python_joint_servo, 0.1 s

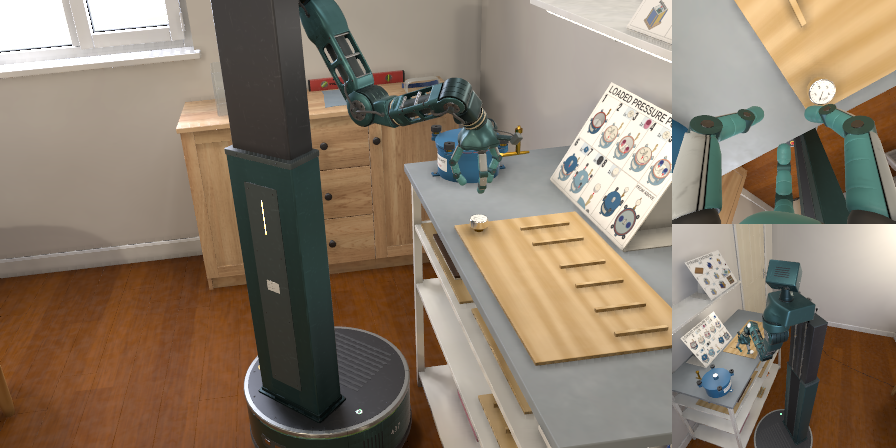R joints 94 26 85 39 -96 115, 119 -460 108, 0 0 -100, -94 34 0, 56, tips 0 -36 152, 32 18 152, -31 18 152. Torso joints 796. Base. Camera -1265 -1184 782, 68 58 -45, 62 -78 -8
arm.servo_j([1.635, 0.449, 1.487, 0.675, -1.678, 2.016])
arm.gripper.move(0.056)
arm.move_thumb(0.000, -0.036, 0.152)
arm.move_index(0.032, 0.018, 0.152)
arm.move_middle(-0.031, 0.018, 0.152)
torso.move(0.796)
base.move(0.000, 0.000, 0.000)

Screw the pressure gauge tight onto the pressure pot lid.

arm.servo_j([1.713, 0.514, 1.333, 0.682, -1.663, 1.894])
